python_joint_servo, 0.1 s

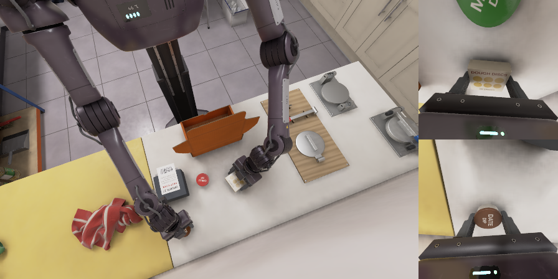R joints 30 3 -16 34 -15 -44 11, 611 -167 16, 30 8 -95, -26 97 0, 54. L joints 31 22 -51 51 -49 -17 8, 501 108 22, 11 -41 -91, 96 27 0, 74. Torso joints 946. Base. Camera 588 -7 847, -35 8 -93, 34 94 -5
right.servo_j([0.528, 0.053, -0.272, 0.602, -0.257, -0.761, 0.187])
right.gripper.move(0.054)
left.servo_j([0.537, 0.377, -0.886, 0.889, -0.852, -0.301, 0.140])
left.gripper.move(0.074)
torso.move(0.946)
base.move(0.000, 0.000, 0.000)

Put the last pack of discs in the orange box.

right.servo_j([0.525, 0.053, -0.272, 0.608, -0.257, -0.763, 0.188])
right.gripper.move(0.049)
left.servo_j([0.493, 0.466, -0.846, 1.048, -0.896, -0.337, 0.213])
left.gripper.move(0.069)
